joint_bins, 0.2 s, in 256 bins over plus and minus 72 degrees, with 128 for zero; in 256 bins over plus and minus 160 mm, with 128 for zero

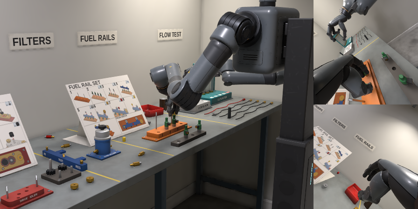R joints -13 42 -21 119 -19 -22 55, 551 -226 228, 61 14 -78, 76 17 63, 40, tips 17 18 123, 26 75 125, 6 75 125, -13 40 67. L joints 18 33 -38 111 58 -69 -35, 471 37 122, 2 -2 -100, -14 99 -3, 30, tips 17 -24 123, 26 -70 125, 6 -70 125, -13 -40 67. Torso joints 826. Base. Camera -554 1482 544, 60 -77 -21, -79 -61 0

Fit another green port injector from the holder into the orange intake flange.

126 132 131 129 131 129 128 106 128 128 128 128 128 128 128 128 128 128 128 128 127 132 127 132 136 124 117 82 128 128 128 128 128 128 128 128 128 128 128 128 128 128 128 128
